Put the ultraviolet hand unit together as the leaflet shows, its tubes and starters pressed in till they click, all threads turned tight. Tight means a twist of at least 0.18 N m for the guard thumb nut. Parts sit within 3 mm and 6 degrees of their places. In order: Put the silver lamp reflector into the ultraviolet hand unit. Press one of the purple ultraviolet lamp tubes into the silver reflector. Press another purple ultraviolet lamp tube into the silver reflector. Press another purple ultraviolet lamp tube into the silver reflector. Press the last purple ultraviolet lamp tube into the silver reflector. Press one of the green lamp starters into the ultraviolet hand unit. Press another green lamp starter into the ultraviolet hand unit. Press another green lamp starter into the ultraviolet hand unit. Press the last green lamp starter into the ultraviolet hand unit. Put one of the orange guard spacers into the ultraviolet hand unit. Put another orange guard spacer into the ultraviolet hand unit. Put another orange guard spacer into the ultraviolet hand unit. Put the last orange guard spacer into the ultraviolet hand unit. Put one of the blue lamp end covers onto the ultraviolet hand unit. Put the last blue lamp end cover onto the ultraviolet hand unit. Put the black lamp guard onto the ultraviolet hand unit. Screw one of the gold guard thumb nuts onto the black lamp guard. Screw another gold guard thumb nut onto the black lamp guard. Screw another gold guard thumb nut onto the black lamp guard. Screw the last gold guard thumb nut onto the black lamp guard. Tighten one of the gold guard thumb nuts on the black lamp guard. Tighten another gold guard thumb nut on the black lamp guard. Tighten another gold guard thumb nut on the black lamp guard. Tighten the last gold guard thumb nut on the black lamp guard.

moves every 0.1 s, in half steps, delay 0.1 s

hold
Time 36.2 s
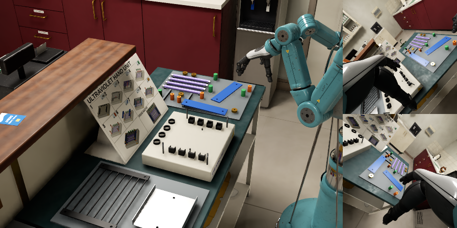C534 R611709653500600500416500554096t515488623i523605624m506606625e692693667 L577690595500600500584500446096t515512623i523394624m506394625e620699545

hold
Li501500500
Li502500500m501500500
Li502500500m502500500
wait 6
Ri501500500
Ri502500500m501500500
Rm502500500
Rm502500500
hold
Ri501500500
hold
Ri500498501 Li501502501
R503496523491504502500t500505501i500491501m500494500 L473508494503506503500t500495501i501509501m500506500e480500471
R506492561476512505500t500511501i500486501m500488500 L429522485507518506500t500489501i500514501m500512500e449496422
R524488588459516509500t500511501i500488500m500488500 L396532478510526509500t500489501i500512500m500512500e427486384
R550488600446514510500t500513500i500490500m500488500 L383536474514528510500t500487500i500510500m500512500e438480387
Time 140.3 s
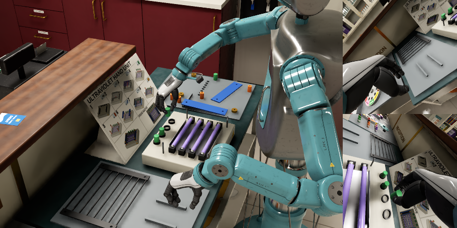C534 R493730597501600500408501462013t515533624i524561625m506562625e564674662 L505715457500600500594500465030t515476624i523431625m507430625e594686432

R500548500
hold
R500504500500500500500
hold
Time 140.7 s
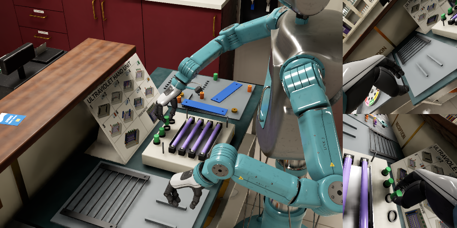C534 R492738596500600500407500463013t515533624i524561625m506562625e564679659 L505715457500600500594500465030t515476624i523431625m507430625e594686432

hold
hold
R500512498t501521493i498489496m500490496
R500524498t502526489i498486494m500487494
R500528498t502527489i497485494m500486494e501506494
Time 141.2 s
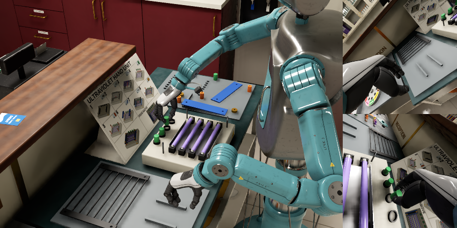C534 R492739596500600500407500463012t515534624i524561625m506562625e564679659 L505715457500600500594500465030t515476624i523431625m507430625e594686432

R502526500t502526489i497486495e501504496
R501522502
R504524501t503525490i498487496m499487495
R506528501500500500500t503524491i498488496m499488495
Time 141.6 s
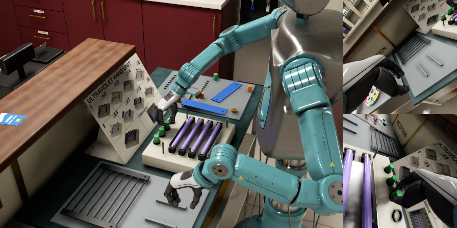C534 R492743596500600500407500463012t514534624i524560625m507562625e564681658 L505715457500600500594500465030t515476624i523431625m507430625e594686432

R506534501t503523491
R506536501t504522491i498490496
R508538502t504522492m499489496
Rt504524491
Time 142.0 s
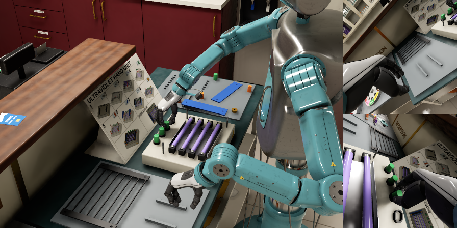C534 R492744596498600499407498463012t514533624i524559625m507561624e564681657 L506715457500600500594500465030t515476624i523431625m507430625e594686432

Rt505528489i498489496m499487495
Rt505530487i498488495m499486494
Rt505531487i497487495
hold
R506528501t505528489i498489496m499487495
R504516501t504526490i498490497m499488496
R502504500t504524491i498491497m499489496
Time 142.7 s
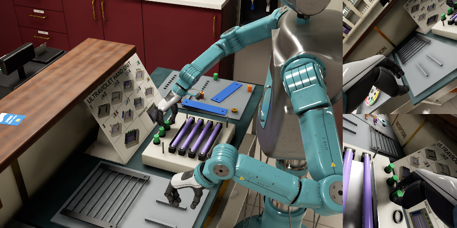C534 R492744596498600500407498463011t514533624i524558624m507561624e564682657 L506715457500600500594500465030t515476624i523431625m507430625e594686432

R502496500t504522492i498492497m499490496
R502494500t503520493m499491496
R500494500t503518494i499492497
R500494500t503517495i499492498m500491497
Rt503516495i499493498m500492497
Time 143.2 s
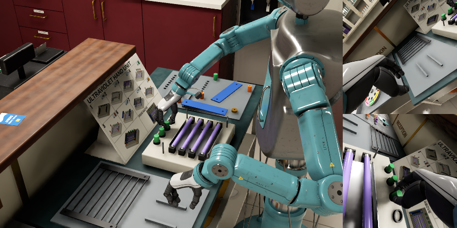C534 R493744596500600500407500463012t514533624i524560625m506562625e564681658 L505715457500600500594500465030t515476624i523431625m507430625e594686432

Rt502515495
Rt501511497i498495498m500494498
R500498500t500504499i499498499m500498499
Rt500499500i500501500m500501500
Rt500499500
R500496500t500499500i500502500m500502500
R500474500t500498500i500502500m500502500
R503448505500502500500i500502500
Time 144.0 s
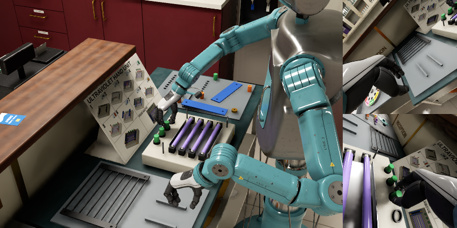C534 R492743596500600500407500463017t514531624i524562625m506564625e564681658 L505715457500600500594500465030t515476624i523431625m507430625e594686432

R511428523500512500500t501495500i500505500m500505500
R526424547500524500500i500505500m500503500e522466544
R542450582500542498500e547472554
R555482607500556498500e569484557
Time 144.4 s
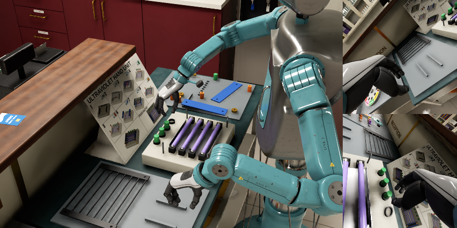C534 R495730601499600500404499471025t514527624i524566625m506568625e566675664 L505715457500600500594500465030t515476624i523431625m507430625e594686432

R562500620500562500500e580488554
R562502620500562500500e581482550
R562500620500562500500
R562500620500562498500
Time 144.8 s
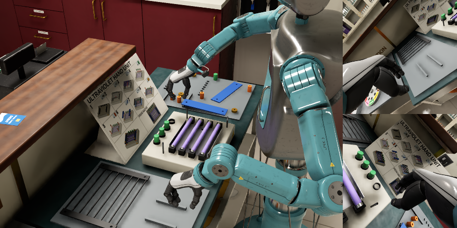C534 R507727624499600500401499513027t515526624i524568625m506568625e582672675 L505715457500600500594500465030t515476624i523431625m507430625e594686432

R562502621500562498500
R562502621500562498500
R562502621500562500500
R562500620502562500500
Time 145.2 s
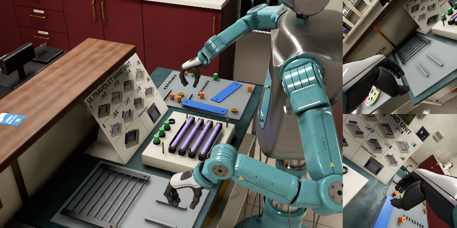C534 R520727650500600499416500555027t515526624i524568625m506568625e597665682 L505715457500600500594500465030t515476624i523431625m507430625e594686432

R562500620502564499500
R562500620500564498500
R560500621500562500500
R562500621500562500500
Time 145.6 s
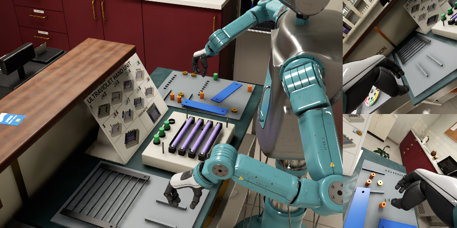C534 R533727675500600500450500586027t515526624i524568625m506568625e608656686 L505715457500600500594500465030t515476624i523431625m507430625e594686432

R562500621500562500500
R560502619500562498500
R559512615500560498500
R555528606502554499500
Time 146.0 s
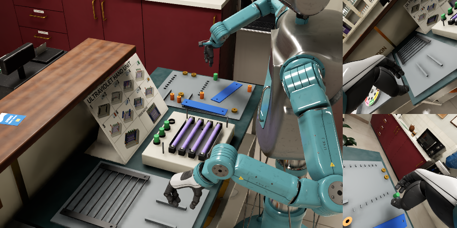C534 R545727700500600499492501600027t515526624i524568625m506568625e614649687 L505715457500600500594500465030t515476624i523431625m507430625e594686432

R539556577502538500500
R522578544500522500500
R510586519500510500500e473542494
R503576505
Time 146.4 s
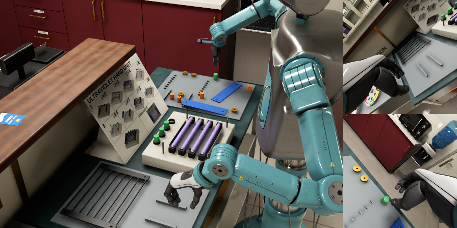C534 R554738717500600499522501598027t515526624i524568625m506568625e612653686 L505715457500600500594500465030t515476624i523431625m507430625e594686432

R498544500502500500500
R500518498
hold
hold
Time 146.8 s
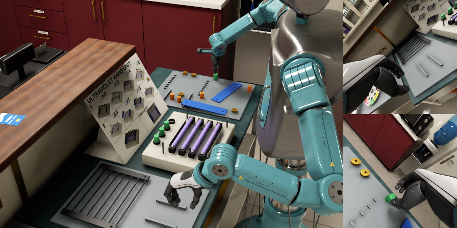C534 R554748718500600500523500597027t515526624i524568625m506568625e608659685 L505715457500600500594500465030t515476624i523431625m507430625e594686432

hold
R500516500
R500532500
R498538500
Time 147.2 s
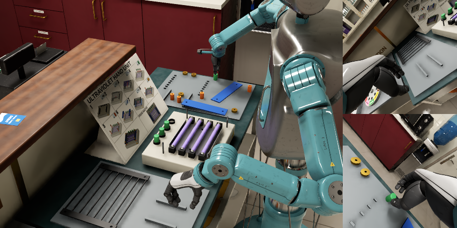C534 R554750718500600500523500597027t515526624i524568625m506568625e608659685 L505715457500600500594500465030t515476624i523431625m507430625e594686432

R500532500t500504500i499497500m500497500
R500520498t500506500i499495500m500495500
Ri500495500m500495500
Rt500505500i500495500m500495500
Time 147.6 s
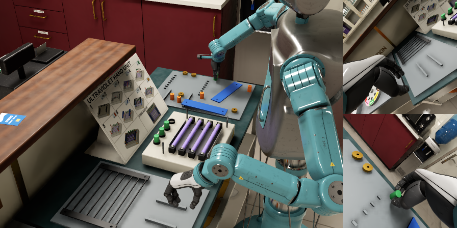C534 R554756718500600500523500597020t515530624i524565625m506565626e606663684 L505715457500600500594500465030t515476624i523431625m507430625e594686432

Rt500501500i500499500m500499500
Rt501507498i499497499m500497498
Rt501513496i499495498m500494497
Rt502515495i499493498m500493497
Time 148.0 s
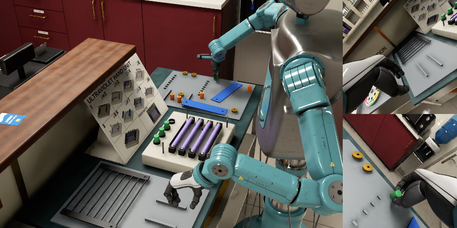C534 R554756718500600500523500597015t515532624i523563625m506562625e606663684 L505715457500600500594500465030t515476624i523431625m507430625e594686432

R500496500i499492498m500493498
R500480500
R500458502t501513496
R500426502m499493497
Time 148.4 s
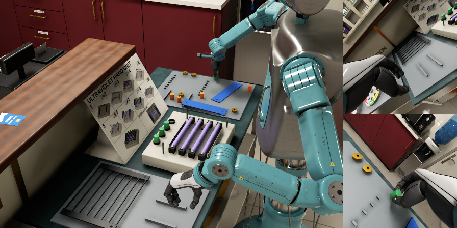C534 R554753718500600500523500597013t516534624i524562625m507562625e606662684 L505715457500600500594500465030t515476624i523431625m507430625e594686432

R499400498
R492384484500496498500
R482386463500490500500
R465418430500480500500
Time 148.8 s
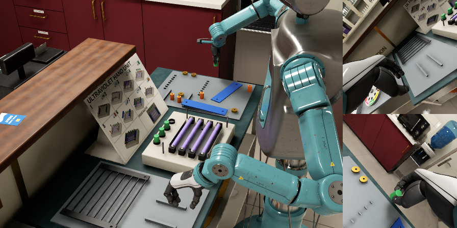C534 R553732716500600500521500598013t515533624i524562625m506561625e612652686 L505715457500600500594500465030t515476624i523431625m507430625e594686432

R449454402498470500500
R439484385498466500500
R435496382500466500500
R436502380500464500500
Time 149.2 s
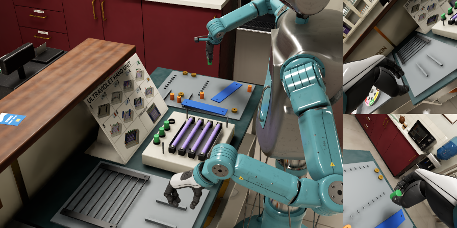C534 R543723695500600500501500600013t515533624i524562625m506561625e611650686 L505715457500600500594500465030t515476624i523431625m507430625e594686432

R436502380500464500500e441548488
R438502380498464500500
R435500382498464500500
R437500382500466500500
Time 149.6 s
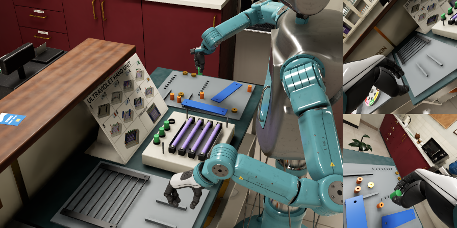C534 R529723670500600500475500597013t515533624i524562625m506561625e599661684 L505715457500600500594500465030t515476624i523431625m507430625e594686432

R438500380500466500500t500513496
R438500380500464500500e418542456
R438502380500464500500e419534452
R438500380498464500500e419530444
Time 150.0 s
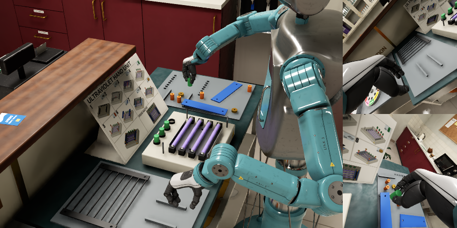C534 R517723645500600501451499587013t515533624i524562625m506561625e583671676 L505715457500600500594500465030t515476624i523431625m507430625e594686432

R438500380498466500500e422526438
R437500382500466500500e425520433
R439504385500466502500e432514432
R449526404500470502500
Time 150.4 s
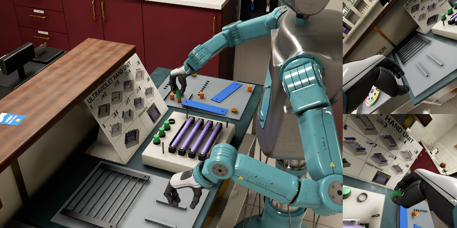C534 R504723620500600501431500572013t515533624i524562625m506561625e566677663 L505715457500600500594500465030t515476624i523431625m507430625e594686432

R464550428500478500500
R481568460498488500500
R495568488
R501544502
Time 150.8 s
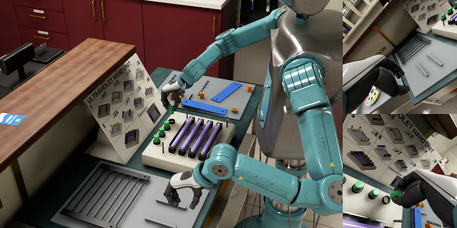C534 R497734607501600500422500562013t515533624i524562625m506561625e559681651 L505715457500600500594500465030t515476624i523431625m507430625e594686432

R501518502500500502500
hold
hold
hold
R502512500t501520492i498489496m500491496
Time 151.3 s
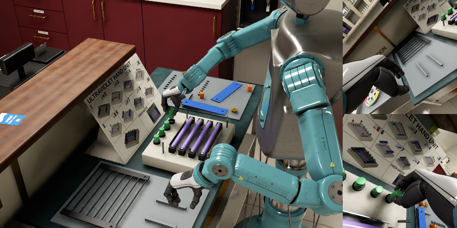C534 R497738607500600500422500562013t515533624i524562625m506561625e560684651 L505715457500600500594500465030t515476624i523431625m507430625e594686432

R502524499t501524490i498487495m500489495
R500528498t501525490i498486495m500488495
R500524500t502525490
R502524500e500502498
